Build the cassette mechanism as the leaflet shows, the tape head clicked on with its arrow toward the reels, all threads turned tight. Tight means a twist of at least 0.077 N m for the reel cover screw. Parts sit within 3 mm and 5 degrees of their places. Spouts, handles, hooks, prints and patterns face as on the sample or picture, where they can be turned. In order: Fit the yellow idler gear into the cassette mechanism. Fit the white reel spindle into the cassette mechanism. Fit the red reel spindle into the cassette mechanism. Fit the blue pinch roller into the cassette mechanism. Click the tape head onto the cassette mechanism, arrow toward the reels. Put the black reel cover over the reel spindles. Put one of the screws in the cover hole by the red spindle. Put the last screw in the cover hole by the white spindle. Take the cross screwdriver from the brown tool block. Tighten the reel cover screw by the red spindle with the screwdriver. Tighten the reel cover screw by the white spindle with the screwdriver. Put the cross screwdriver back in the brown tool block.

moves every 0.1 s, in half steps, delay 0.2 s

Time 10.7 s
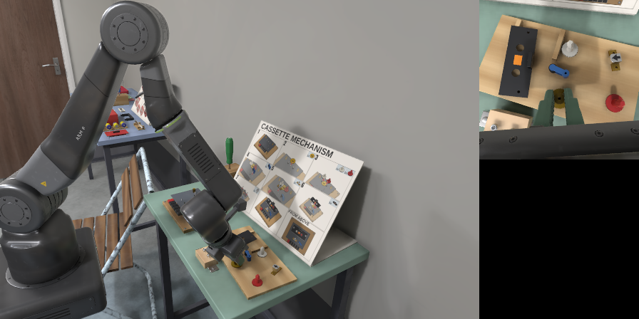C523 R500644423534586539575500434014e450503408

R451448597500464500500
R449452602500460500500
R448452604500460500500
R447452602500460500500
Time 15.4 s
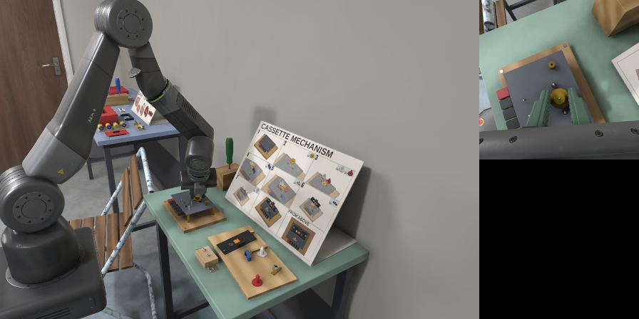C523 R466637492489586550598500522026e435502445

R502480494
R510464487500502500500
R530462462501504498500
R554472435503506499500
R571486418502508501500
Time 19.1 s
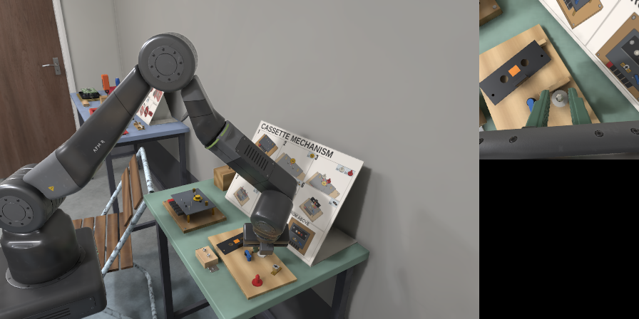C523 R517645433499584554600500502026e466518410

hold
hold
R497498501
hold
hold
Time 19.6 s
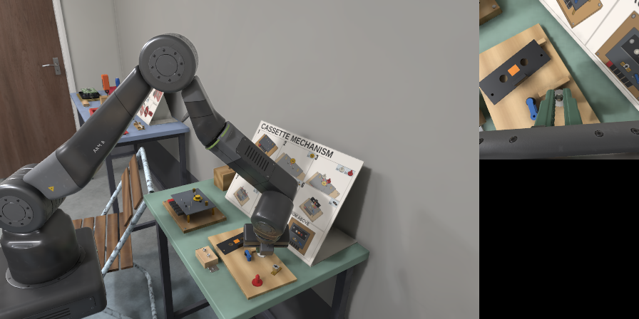C523 R517645433499584554600500502010e466518410

R497494501500500500497
R497476503500500500497
R492458510500500500497
R468450537500500500497
R442456565500502500497
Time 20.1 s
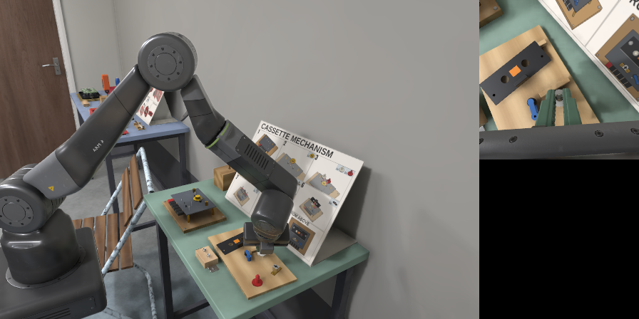C523 R517642433499584554600500502010e463515411

R425468586500502500497
R418478592
R417482596500502500500
R417484594
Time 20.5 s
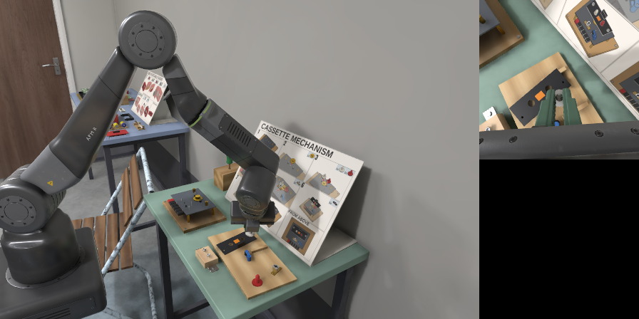C523 R505634448499584554600500501010e451505420

R417484594
R417484594502502501497
R417484594502502501497
R417484594500502500497
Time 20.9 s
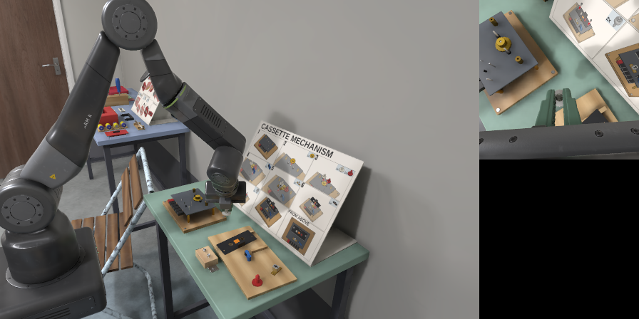C523 R487631469500584554600500499010e439499430

R418484592
R426486585
R443500561
R466512536502500501500
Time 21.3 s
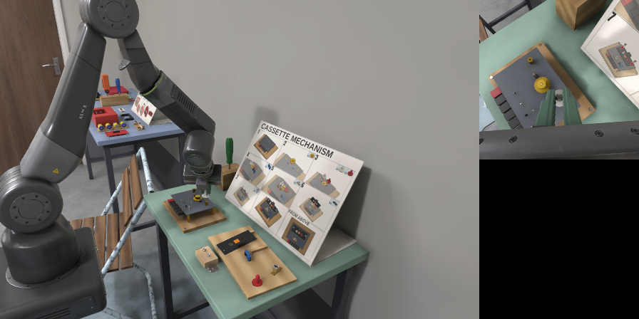C523 R470628489501584554600500498010e426496439

R486512514
R497504503
hold
hold
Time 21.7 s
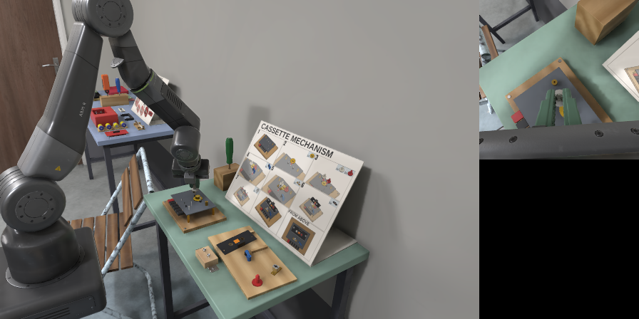C523 R463630496501584554600500498010e425497443

hold
hold
R500498496
hold
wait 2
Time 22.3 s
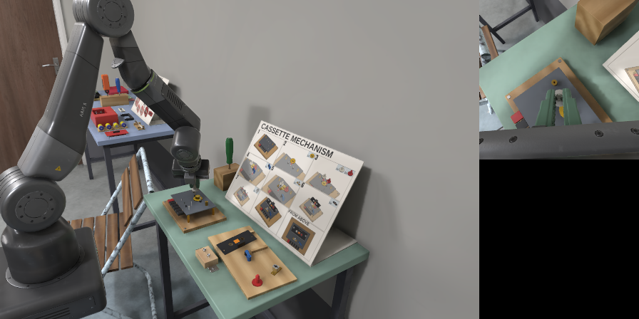C523 R464630496501584554600500498010e425497443

R498502499
R498506499
R498508499
R499506497
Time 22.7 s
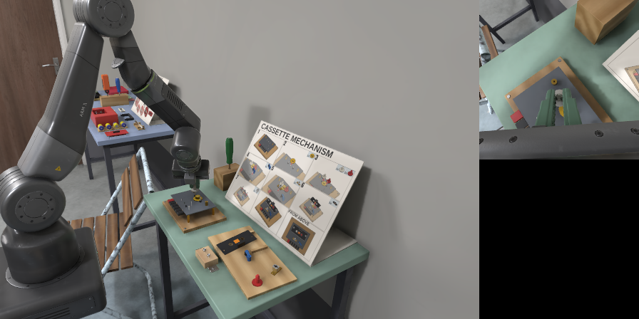C523 R464630496501584554600500498010e426497443

R499506497
R499506497
R500502500500500500497
hold
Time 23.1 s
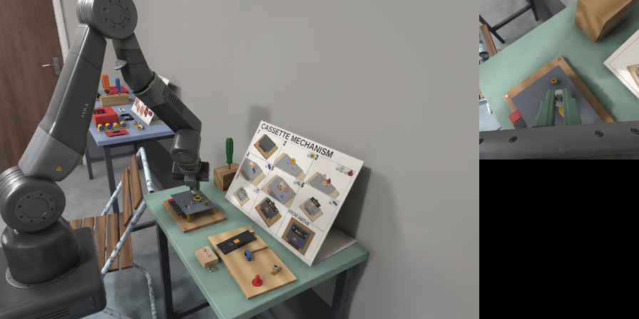C523 R464632496501584554600500498010e427498444

R498498499
hold
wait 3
R499504497
R499510497
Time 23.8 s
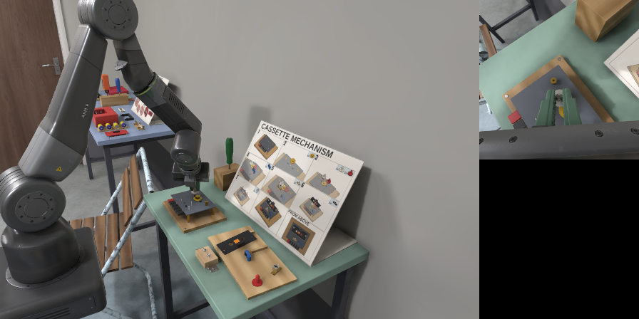C523 R464632496501584554600500498010e427498444

R498512499500500500497
R498510499
hold
hold
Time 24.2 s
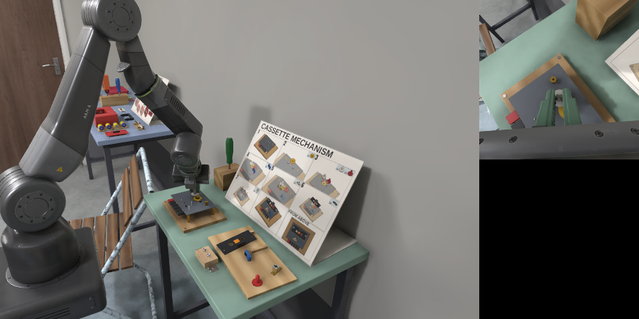C523 R463635496501584554600500498010e429499445

R501500498
hold
hold
hold
R498500499500500500515
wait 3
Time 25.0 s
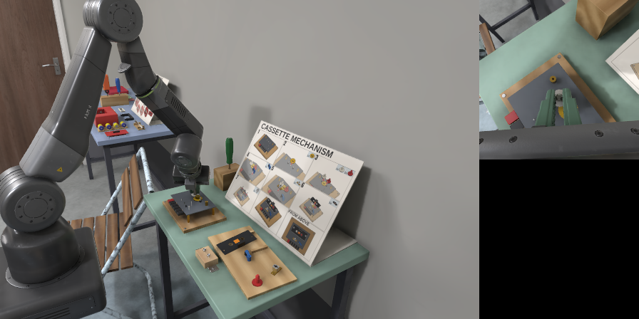C523 R464635496501584554600501498010e429499445

hold
hold
R499486497
R499468497
R506446485501504498500
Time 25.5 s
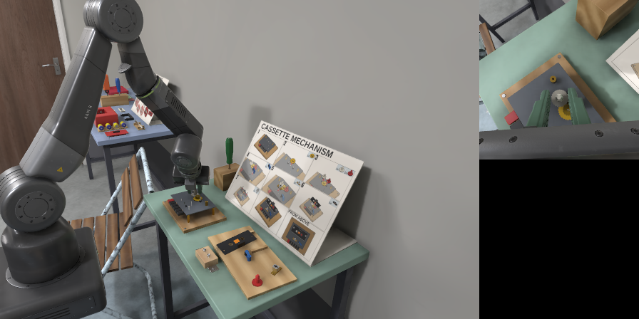C523 R464635496501584554600501498025e429499445

R518426464501510498500
R534434436500518500500
R548470411500524500500
R558502396498528499500
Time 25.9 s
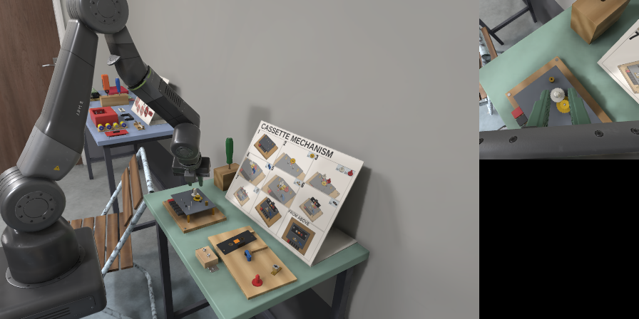C523 R466622491504584555600500493025e420492434

R560516392497530501500
R560520392500530500500
R560522392498530499500
R558522392498530499500
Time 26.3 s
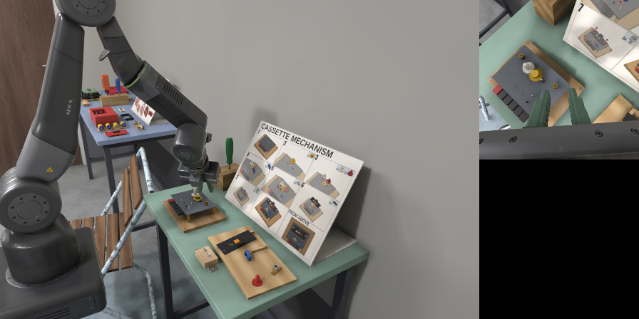C523 R479622469515584552596501472025e426492425

R557522394498530499500
R558522392498530499500
R558522392498530499500
R558520392500530500500
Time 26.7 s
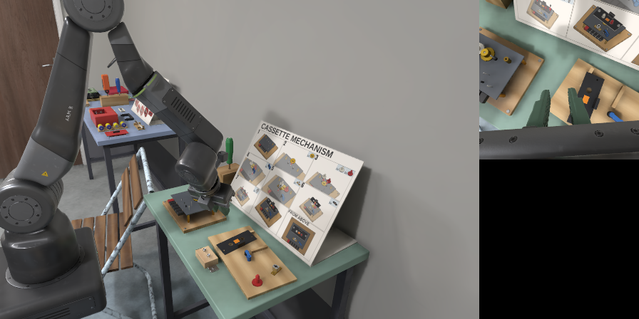C523 R492627446526584547587500452025e434494416

R557520394500530500500
R556520395498528499500
R553524398497528501500
R544526416497524501500
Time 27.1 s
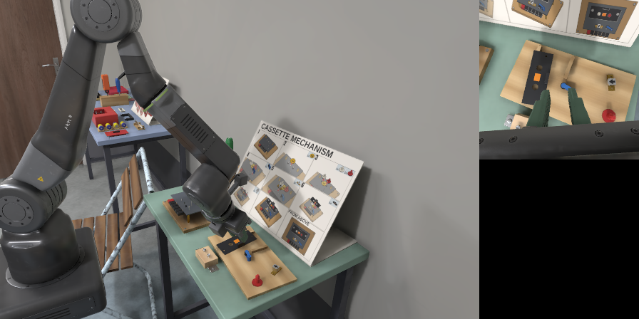C523 R504632422535584541575501434025e443499406

R528526445498516499500
R514518471499508497500
hold
R498500499
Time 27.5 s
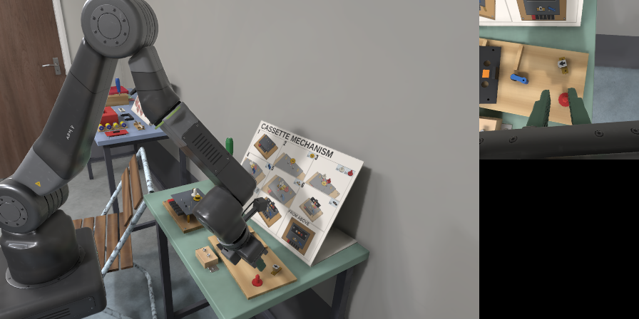C523 R513638406540585534564500423025e450504400

hold
hold
hold
hold
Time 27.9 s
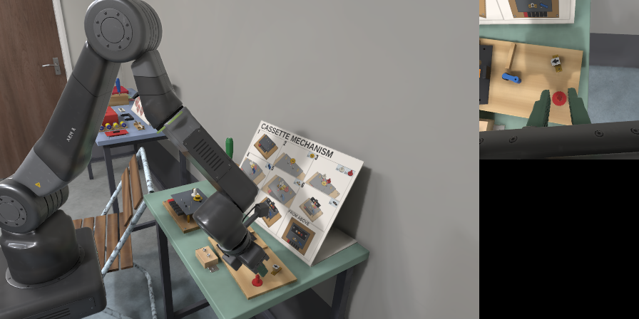C523 R513638406541585534564500423025e450504399

R497496503
hold
R497498503
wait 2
R500508500
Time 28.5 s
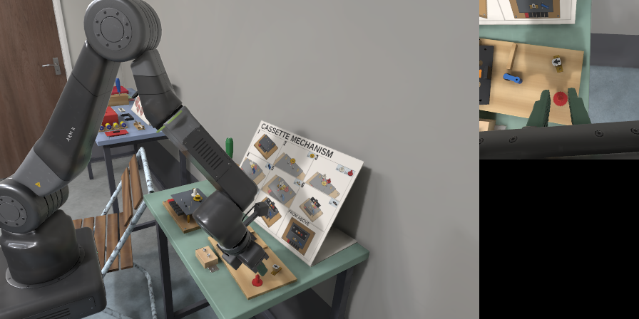C523 R513638406541585534564500423025e450503400

R500520500
R497522501
R497520501
R497518501
R497516501
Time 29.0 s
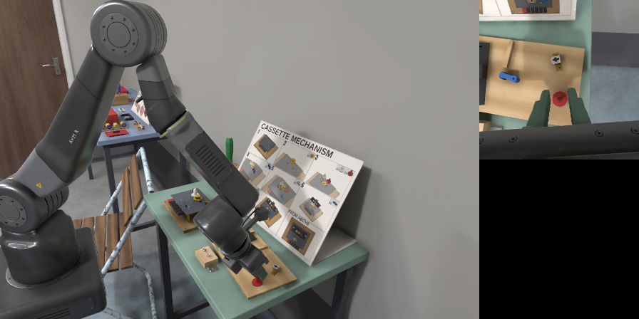C523 R513642406541585534564500423025e453506399

R497508501
R498502499500500500500
hold
R497498501
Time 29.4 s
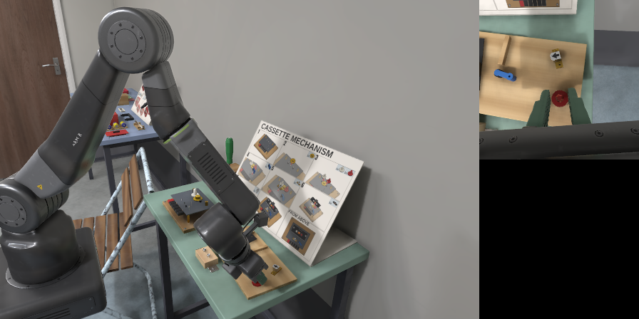C523 R513645406541585534564500423025e455508398

R497498501500500500482
hold
hold
hold
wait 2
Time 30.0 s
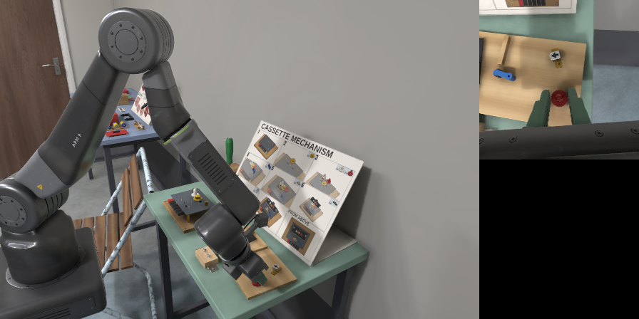C523 R513645406541585534564500423010e455508398

R497496503
R494482510500498500497
R487468523500494500497
R470464553500486500497
R455466581500478500497
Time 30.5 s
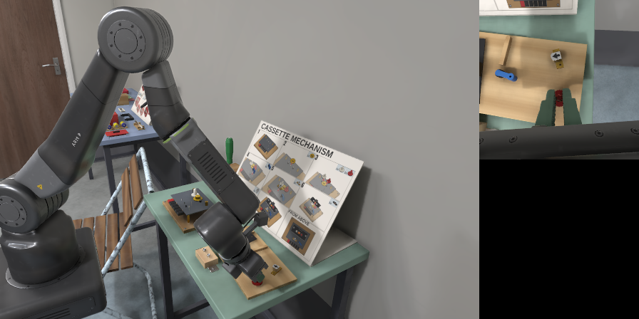C523 R513643408540585534565500424010e453506400

R446470599500474500497
R442474604500472500497
R442476604500472500500
R442478604500472500500
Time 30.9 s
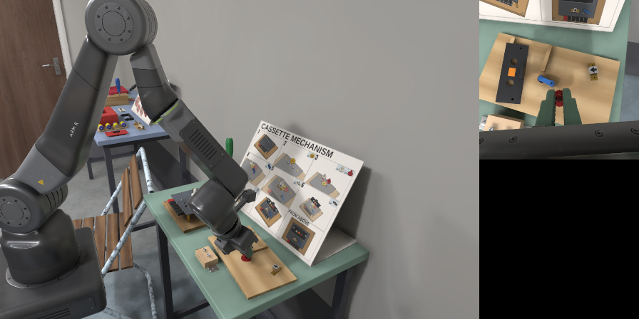C523 R503636425534585540576500435010e444499410

R442478604502472501500
R442478604502470501500
R442476604502470501497
R442476604500472500500
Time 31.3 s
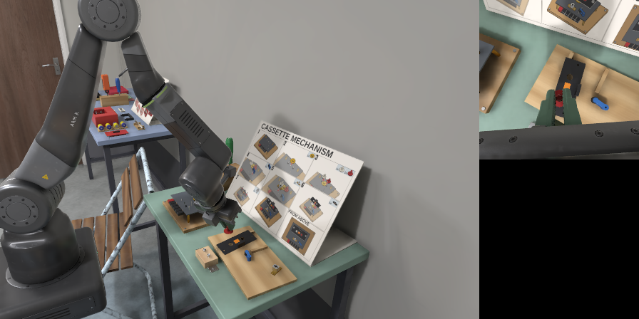C523 R491632448525585546588500452010e436496421

R440478603500472500500
R442480602502472501500
R444486598502472501500
R449496590502474501497
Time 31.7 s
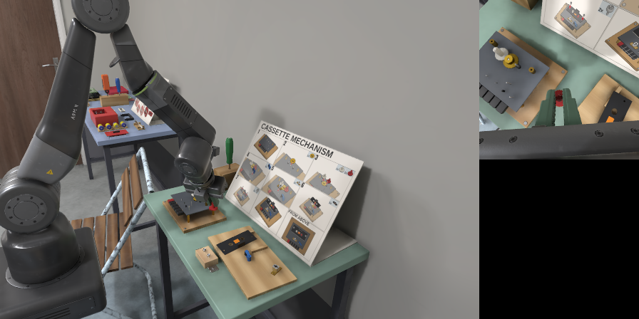C523 R478627470515585550596500472010e427493430

R465512561502482501500
R481524531500492500500
R494518510
hold
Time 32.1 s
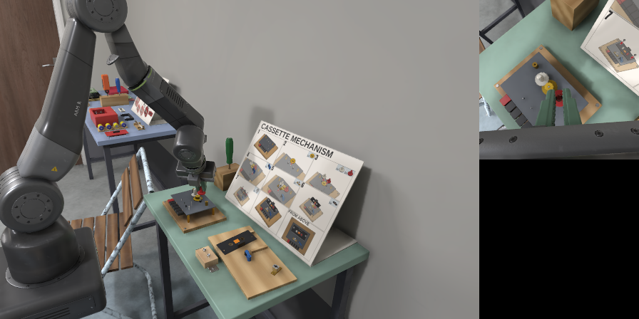C523 R469628487506585552599500488010e426495438

hold
R499498497502498501497
R499498497500498500497
R499498497500500500497
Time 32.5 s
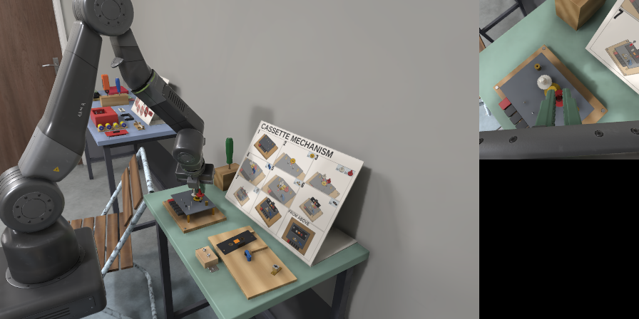C523 R469630488506585552599500488010e427496439

hold
R499502497
R499506497
R499508497
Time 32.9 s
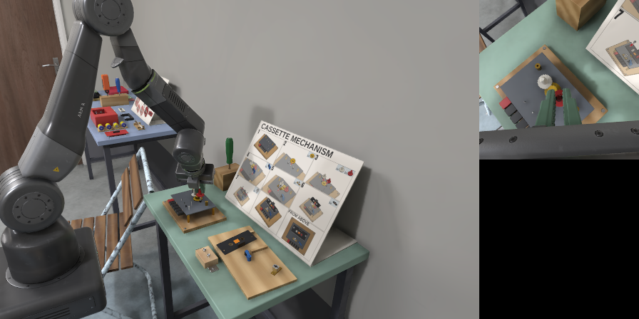C523 R469630487505585553599501489010e427496439

R499508497
R499506497500500500497
R498506499500500500497
R498504499
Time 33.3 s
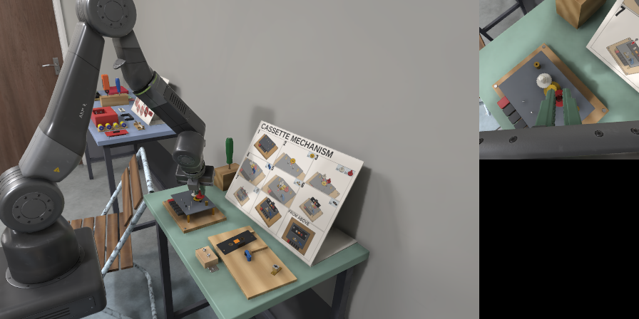C523 R469631487505585553599501489010e428497439

hold
R498498499501500498497
hold
hold
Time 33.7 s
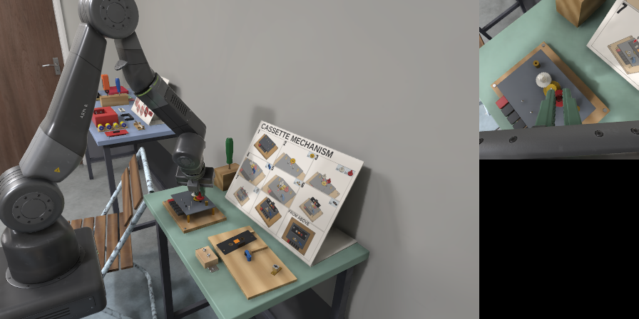C523 R469632487505585553599501489010e429497440

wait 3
R499500497
hold
hold
R499498497
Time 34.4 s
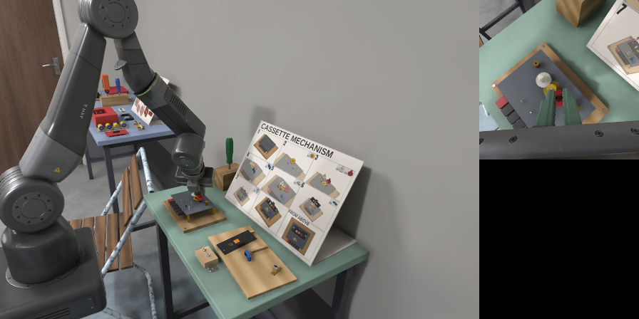C523 R469632487506585553599500489010e429497440

R499498497500500500497
R499500497500500500497
R499504497500500500497
R499508497
R499510497
R499510497
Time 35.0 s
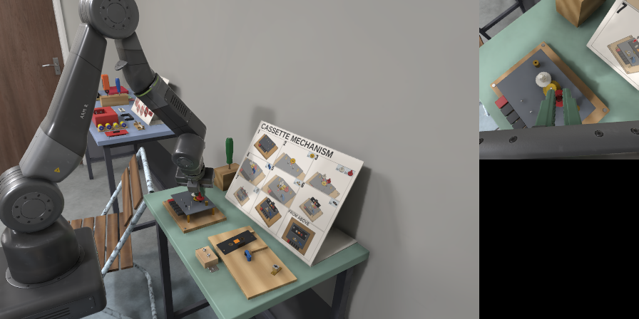C523 R469633487506585553599500489010e430498440

R499508497
hold
hold
R499502497500500500514
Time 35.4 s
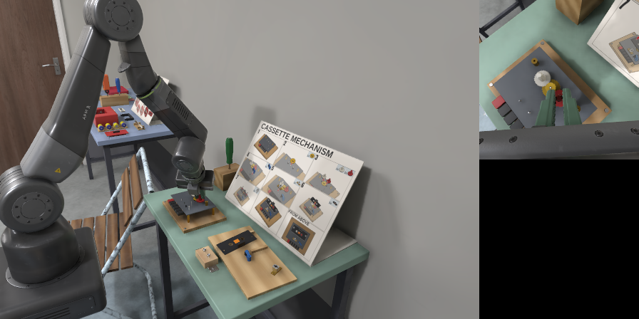C523 R469635487506585553599500489010e431498441

hold
hold
hold
hold
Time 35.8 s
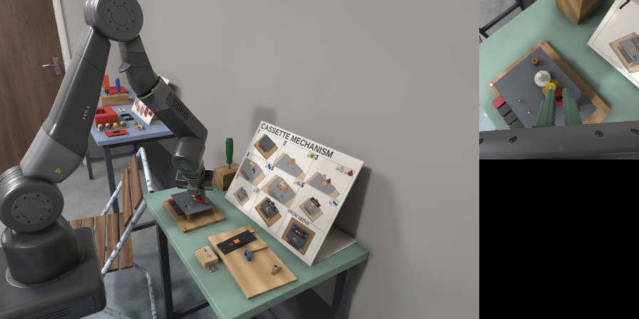C523 R469635487506584553599500489010e431498441

hold
hold
hold
R498486499
R498466499
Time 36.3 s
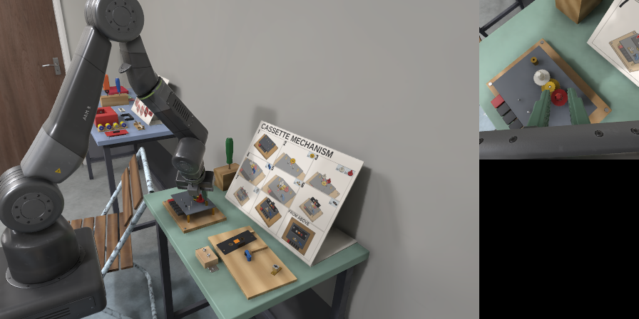C523 R469635487506585553599500489024e431499441

R505444487500498500500
R520426465500494500500
R539438440500488500500
R552476417500484500500
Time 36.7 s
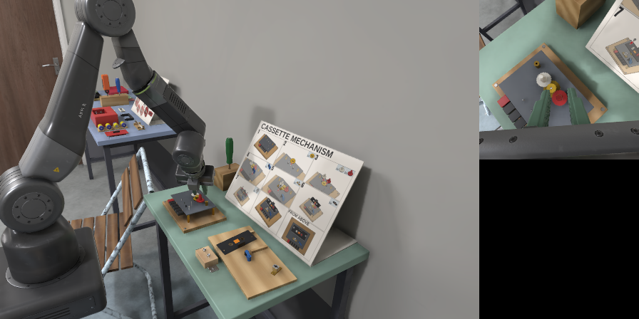C523 R470626485505585553600500490024e424493434

R562508404500480500500
R565522401498480499500
R563526400498480499500
R561526401500480500500
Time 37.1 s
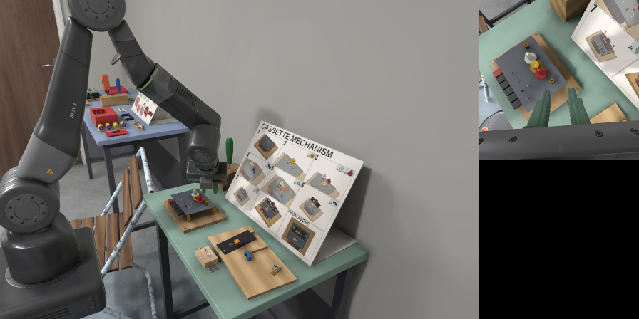C523 R482622467498585553600500503024e433495425

R561526400500480500500
R561526400498480499500
R559528405498480499500
R555536410500482500500
